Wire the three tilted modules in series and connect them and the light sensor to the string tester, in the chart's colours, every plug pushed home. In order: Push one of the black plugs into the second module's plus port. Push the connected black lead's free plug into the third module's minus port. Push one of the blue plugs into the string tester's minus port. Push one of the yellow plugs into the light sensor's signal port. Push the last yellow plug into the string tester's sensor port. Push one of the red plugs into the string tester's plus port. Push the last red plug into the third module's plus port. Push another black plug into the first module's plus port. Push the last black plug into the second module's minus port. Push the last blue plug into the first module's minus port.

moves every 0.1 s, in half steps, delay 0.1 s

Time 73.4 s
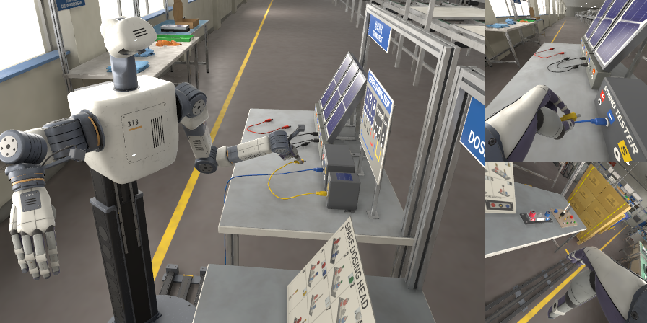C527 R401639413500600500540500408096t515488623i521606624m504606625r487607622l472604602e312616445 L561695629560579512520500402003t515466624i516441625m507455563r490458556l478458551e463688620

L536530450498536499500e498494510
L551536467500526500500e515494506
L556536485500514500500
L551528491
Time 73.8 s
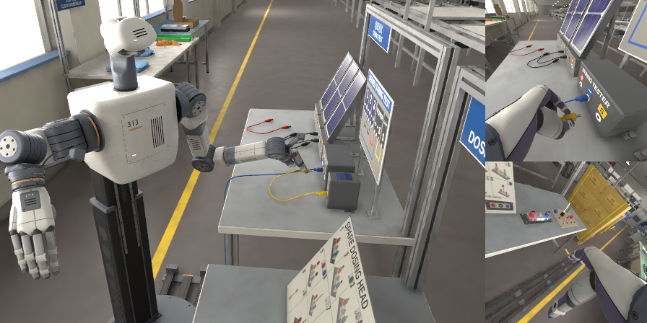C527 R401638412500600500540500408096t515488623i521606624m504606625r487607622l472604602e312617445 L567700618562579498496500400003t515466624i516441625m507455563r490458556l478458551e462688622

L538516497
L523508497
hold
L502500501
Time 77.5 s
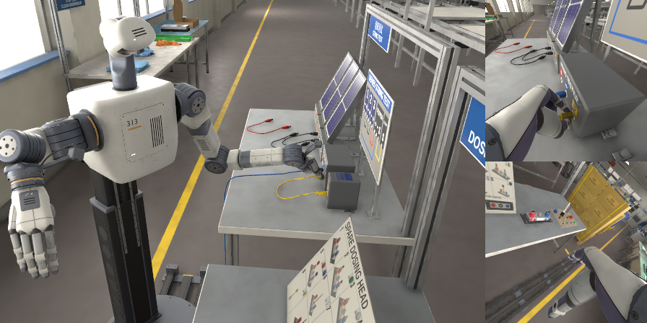C527 R401638413500600500540500408096t515488623i521606624m504606625r487607622l472604602e312616445 L583706615561579496494500400000t512460622i515436626m507455563r490457556l478458551e475687617

hold
hold
Lt505472487i507534484
hold
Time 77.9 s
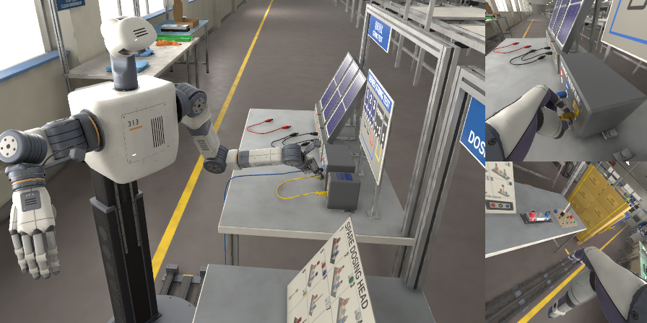C527 R401639412500600500540500408096t515488623i521606624m504606625r487607622l472604602e312616445 L582706616562579496493500400001t513462623i515438626m507455563r490457556l478458551e473687618

hold
L495500502t502485494i503518494
L493500501t500499500i500499500
L493498501t500502500i500498500
L491496501t500504500i499496500
L488488502t500511500i499491499m500500502r500501502l500501501
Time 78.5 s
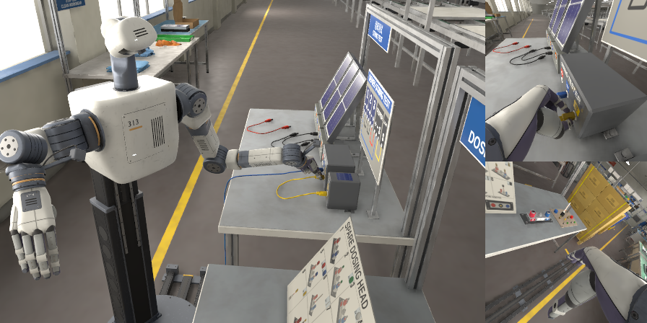C527 R401639412500600500540500408096t515488623i521606624m504606625r487607622l472604602e312616445 L582706616562579495493500400004t513464624i515436626m507455563r490457556l478458551e473687618

L485480505t502518500i500486499m500499504r500500504l501503503
L479468513t502514501i500491499m500500505r500501504l501502506e489494521
L471458527m500500506r500503504l500501504
L462456549500496500500m500501505r500503504l500500502
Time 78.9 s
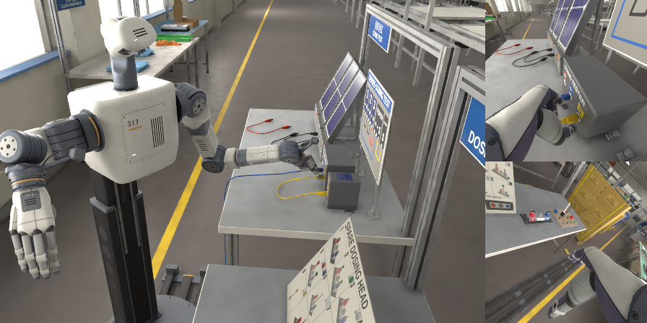C527 R401639412500600500540500408096t515488623i521606624m504606625r487607622l472604602e312616445 L579702617562579495493500400025t514479624i515424625m507454567r490457559l479460554e471687620

L455464570500490500500i500501500m500501505r500501504l500500502
L453476591500484500500m500501504r500499504e461488531
L455486602500482500500r500500502e459486530
L458494606500480500500r500500502l500500502e461488527
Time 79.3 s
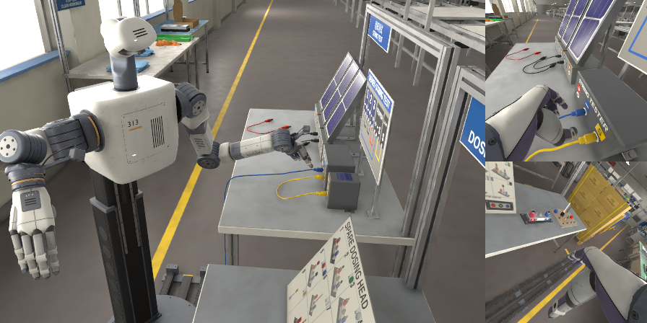C527 R401639412500600500540500408096t515488623i521606624m504606625r487607622l472604602e312617445 L571695630562579499499500400027t515482624i515424625m507456573r490460564l478460557e465685625

L459500608500480500500e464490519
L459502608500480500500e468490519
L460500609502480501500l501500501e471488518
L460500611502480501500e475488518
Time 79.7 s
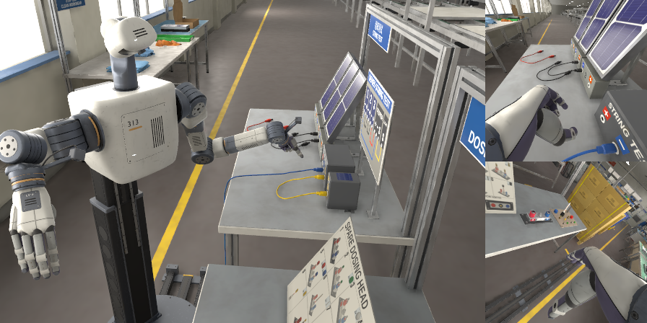C527 R401639412500600500540500408096t515488623i521606624m504606625r487607622l472604602e312617445 L563694651561579507511499401027t515482624i515425625m507456574r490460566l478460559e457683630

L460500609500480500500l501501501e478488517
L459502607500480500500e481488518
L459500607500480500500e486486518
L461500603502480501500e491486516
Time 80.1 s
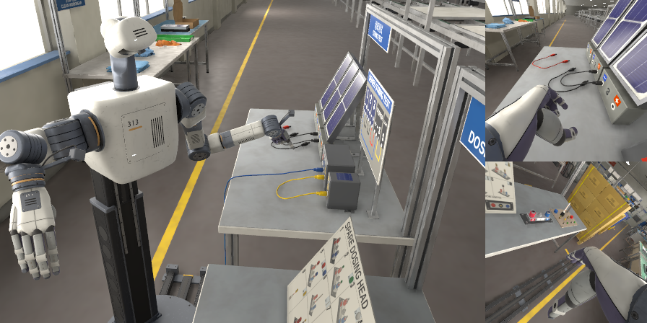C527 R401639412500600500540500408096t515488623i521606624m504606625r487607622l472604602e312617445 L555694673560579515525499403027t515482624i515425625m507456574r490460566l479461560e453680634

L464500596500480500500e498488514
L470500581500482500500e501490513
L476500568500484500500e503490512
L482500547
